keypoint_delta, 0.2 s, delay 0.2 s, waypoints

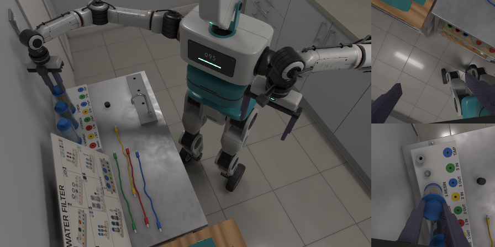R -554 922 848, 0 100 0, 100 0 1, 32. L 244 734 520, 0 100 0, -84 0 55, 128. Base. Camera 1962, 0 81 58, 100 0 0

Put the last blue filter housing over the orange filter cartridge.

R499500499489500501513500501 L500500499 B501500500
